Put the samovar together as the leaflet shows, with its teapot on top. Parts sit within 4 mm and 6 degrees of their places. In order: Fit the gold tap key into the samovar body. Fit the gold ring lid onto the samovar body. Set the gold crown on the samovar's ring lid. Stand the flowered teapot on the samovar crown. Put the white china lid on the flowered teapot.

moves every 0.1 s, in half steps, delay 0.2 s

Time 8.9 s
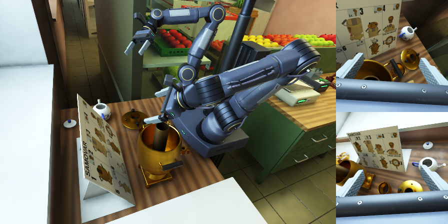C538 R472591473460558429434536566110e571545531 L503602386433565537521469593110e611543394

hold
R502496501 L500496500
R502486501e500486500 L500486500e500486500
R500472500e500470500 L502470501e500470500
R500458500e500458500 L502456501e500458500
R502448501e500456500 L502448501e502456501
R502446501e503456499 L500446500e502456501
R502452501e500456500 L501452503e502456501
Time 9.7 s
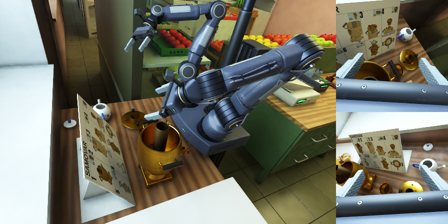C538 R472584473460558429434536566110e571537531 L503596386433565537521469593110e612536394

R499452502e500456500 L501454503e500456500
R499454502e500456500 L502454501e500456500
R500456500e500456500 L500454500e500456500
R502458501e500456500 L500458500e500456500
R502456501e500458500 L502458501e500456500
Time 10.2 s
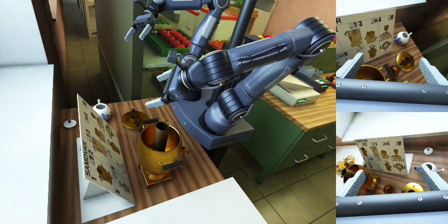C538 R472571473461558429434536566110e571526531 L503583386434565537521469593110e612525394

R502454501e500456500 L502456501e500456500
R502458501e500458500 L502458501e500458500
R500458500e500458500 L500458500e500458500
R500462500e498458499 L500460500e498458499
R500470500e497458501 L499470502e496458499
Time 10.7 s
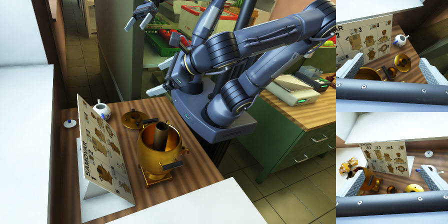C538 R472560473461558429434536566110e571515531 L503572386433565537521469593110e612514394

R502484501e497470501 L501484503e496470499
L502494501
hold
hold
hold
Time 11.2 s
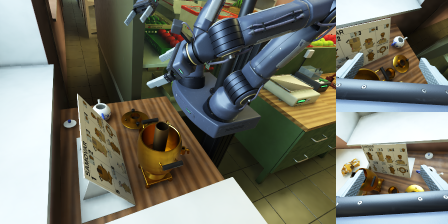C538 R472555473461558429434536566110e571509531 L503567386434565537521469593110e611508394

hold
B496502506
B486508521
R504496501 B474516539
B464521553
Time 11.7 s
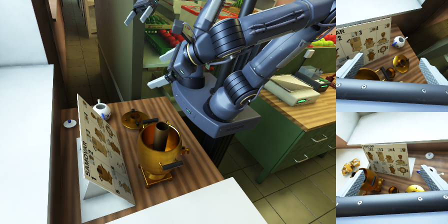C538 R473555470462558428432536564110e572509530 L506567385433565536519469593110e615508395

B460522559
B463520554
B473515539
B487508520
hold
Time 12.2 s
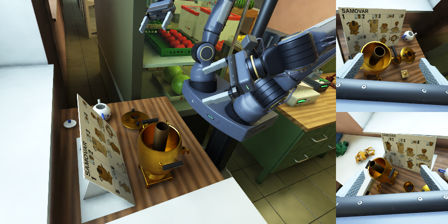C538 R497554450476558422422535551110e581509526 L545566371427564523502469595110e648508401

hold
hold
R504498501
hold
hold
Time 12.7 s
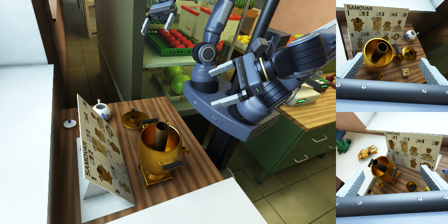C538 R497555449477558422421536550110e581509526 L545567371427565522501469595110e650508402

hold
L494508520497506498460
L489518541492514494460
L483530565487522491460
L480540580485526490500
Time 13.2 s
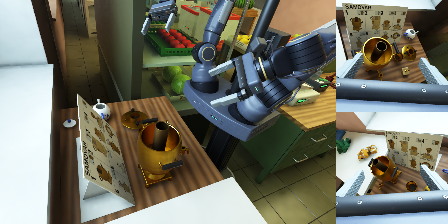C538 R497555449477558422421536550110e581509526 L545569375429567524505471596110e649508401

L476550590481530489500
L476556590481532489460
L477560588482534488460
L480562585482534488460
L479566582482534488471
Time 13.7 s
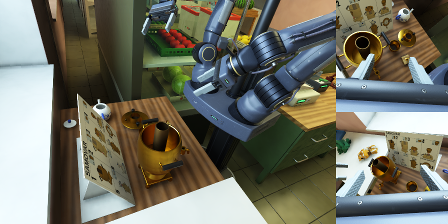C538 R497555449477558422421536550110e581509526 L539582396444577529528485595053e642507395

L481570579481532489500
L483572575481532489500
L482574574481532489500
L482576570482532488500
L483578568482532488500
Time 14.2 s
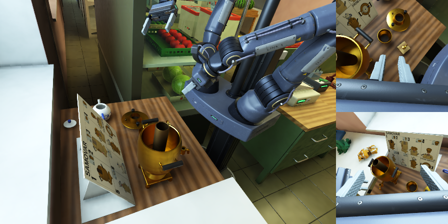C538 R497555449477558422421536550110e581509526 L533600417461588529555496584024e621507388

L486582565482532488500
L486584560481532489500
L488588557481532489500
L489588553481532489500
L489590548481532489500
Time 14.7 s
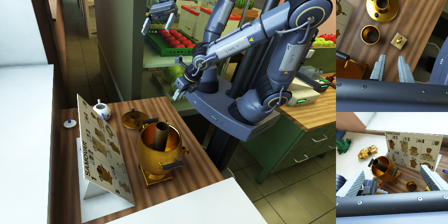C538 R497555449477558422421536550110e581509526 L529623434479595522577502564024e591512394

L490596544481532489500
L493596536481532489500e406558562
L494596530481532489500
L498590525483530489500
L498580518485526490500
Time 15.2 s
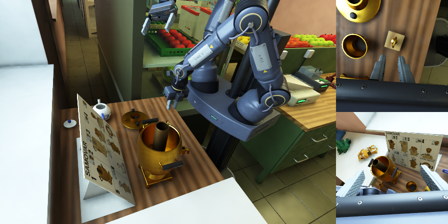C538 R497555449477558422421536550110e581509526 L526647444494599509592502539024e565525411

L498560511489518495500
L501540506492512497500
L503518502
L503504499
L503498499500500500500
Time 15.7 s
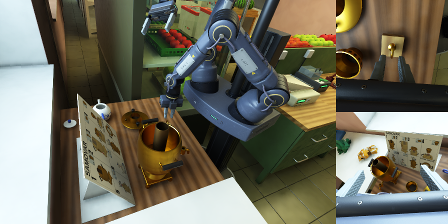C538 R497555449477558422421536550110e581509526 L525662447500600500597500525024e555536421

hold
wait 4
L504498498
hold
hold
L503498499
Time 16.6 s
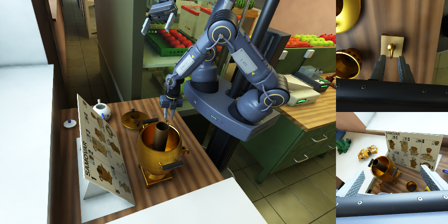C538 R497555449477558422421536550110e581509526 L526662447500600500597500525024e556536421

hold
L502504501
L501518503500502500500
L501530503
L502534501
L502532501
L502528501
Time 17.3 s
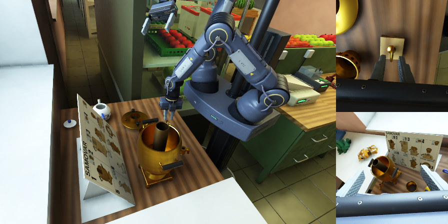C538 R497555449477558422421536550110e581509526 L525667447501600500597499524024e553539423

L502520501
hold
hold
hold
L503498499499500502476
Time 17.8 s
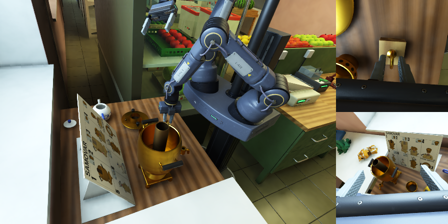C538 R497555449477558422421536550110e581509526 L525671448501600500597499524024e551543424

hold
hold
hold
hold
hold
hold
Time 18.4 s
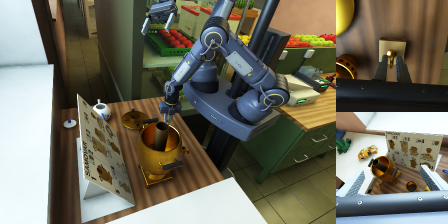C538 R497555449477558422421536550110e581509526 L525671448500600499597500524006e551542425

hold
L503490499
L503472499
L503458499e517472478
L503450499e521468473
L503440495e526462472
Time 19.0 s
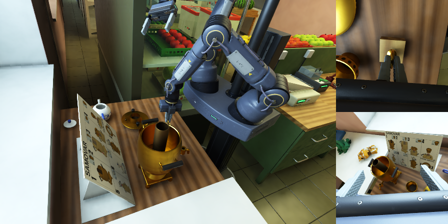C538 R497555449477558422421536550110e581509526 L525667448500600499597500524006e553539423

L507426490500498500500e536450471
L511418476500496500500e547444462
L514410457500494500500e558440449
L521418440501492498500
L525428426501492498500
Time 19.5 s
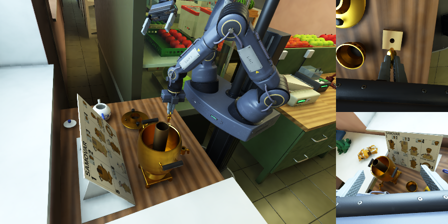C538 R497555449477558422421536550110e581509526 L527648443500600499597501526006e564526414

L528444411500492500500
L530458405500492500500
L530470400500492500500
L531480396500492500500
L531492396500492500500
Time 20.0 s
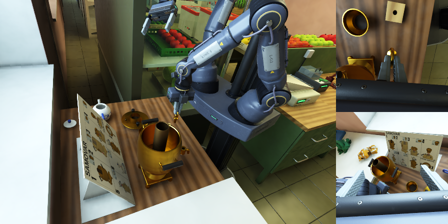C538 R497555449477558422421536550110e581509526 L534634420500600500594500533006e580516397

L531498396498492499500e541498446
L529504402498494499500
L527510412500494500500
L521512432
L515508452499496502500
